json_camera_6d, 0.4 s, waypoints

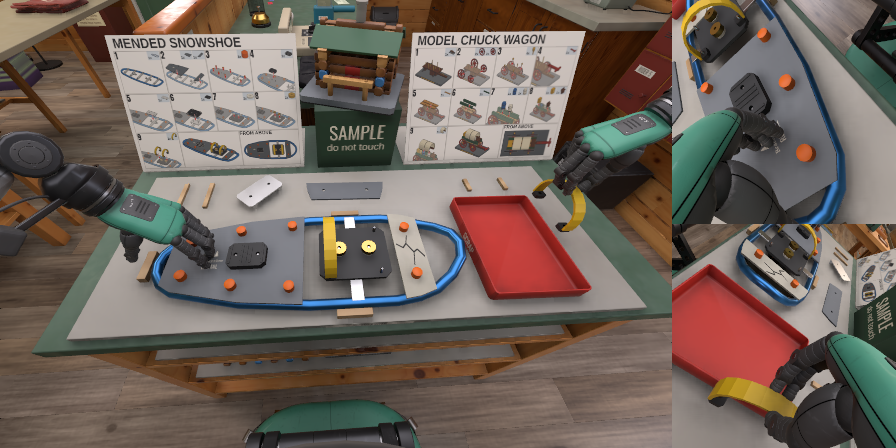R 453 -71 498, -3 63 77, -100 2 -5, 15, tips 15 32 124, 23 62 125, 7 62 125, -10 42 56, -22 42 51. L -290 61 459, -22 61 76, -97 -9 -21, 96, tips 15 12 123, 21 -106 124, 4 -103 124, -13 -107 122, -28 -104 102. Base. Head -3 43. Camera 1277, 1 -63 -78
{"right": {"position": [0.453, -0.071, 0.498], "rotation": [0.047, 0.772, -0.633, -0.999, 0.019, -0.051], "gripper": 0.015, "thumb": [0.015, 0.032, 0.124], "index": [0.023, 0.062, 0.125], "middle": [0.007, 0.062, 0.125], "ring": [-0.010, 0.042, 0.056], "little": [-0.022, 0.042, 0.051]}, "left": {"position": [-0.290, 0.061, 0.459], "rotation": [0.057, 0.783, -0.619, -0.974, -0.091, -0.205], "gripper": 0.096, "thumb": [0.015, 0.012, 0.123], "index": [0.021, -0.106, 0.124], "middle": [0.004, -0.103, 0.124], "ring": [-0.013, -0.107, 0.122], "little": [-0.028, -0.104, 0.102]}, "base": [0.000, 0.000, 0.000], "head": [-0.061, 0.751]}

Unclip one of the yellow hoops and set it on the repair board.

{"right": {"position": [0.470, -0.054, 0.531], "rotation": [0.065, 0.768, -0.637, -0.998, 0.042, -0.051], "gripper": 0.001, "thumb": [0.016, 0.044, 0.120], "index": [0.023, 0.056, 0.123], "middle": [0.006, 0.056, 0.122], "ring": [-0.010, 0.043, 0.056], "little": [-0.021, 0.040, 0.052]}, "left": {"position": [-0.292, 0.073, 0.473], "rotation": [0.063, 0.773, -0.631, -0.959, -0.129, -0.254], "gripper": 0.096, "thumb": [0.015, 0.012, 0.123], "index": [0.021, -0.107, 0.124], "middle": [-0.002, -0.126, 0.120], "ring": [-0.013, -0.107, 0.122], "little": [-0.028, -0.104, 0.102]}, "base": [0.000, 0.000, 0.000], "head": [-0.061, 0.751]}
